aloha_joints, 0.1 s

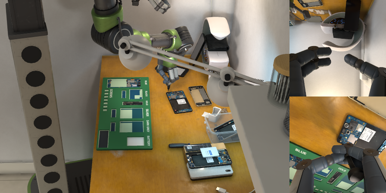R joints -26 3 71 40 -76 83, 384 2 53, -1 -3 -100, 39 -92 2, 0, tips 0 4 125, 12 -2 128, -12 3 128. L joints -18 -31 128 -46 -57 -61, 438 165 302, 71 -29 -64, 35 94 -4, 24, tips 0 21 130, 12 -20 130, -12 -20 130. Torso joints 792. Base. Camera -116 -1398 1054, 23 78 -58, 96 -28 0
[-0.317, -0.545, 2.238, -0.799, -0.989, -1.056, 0.19, 0.000, 0.021, 0.130, 0.012, -0.020, 0.130, -0.012, -0.020, 0.130, -0.459, 0.044, 1.242, 0.697, -1.332, 1.449, 0.00, 0.000, 0.004, 0.125, 0.012, -0.002, 0.128, -0.012, 0.003, 0.128, 0.792, 0.000, 0.000, 0.000]

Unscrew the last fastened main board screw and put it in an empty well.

[-0.317, -0.544, 2.238, -0.800, -0.990, -1.056, 0.19, 0.000, 0.021, 0.130, 0.012, -0.020, 0.131, -0.012, -0.020, 0.130, -0.493, -0.057, 1.355, 0.633, -0.911, 2.023, 0.00, 0.000, 0.018, 0.112, 0.012, -0.016, 0.118, -0.012, -0.009, 0.120, 0.792, 0.000, 0.000, 0.000]
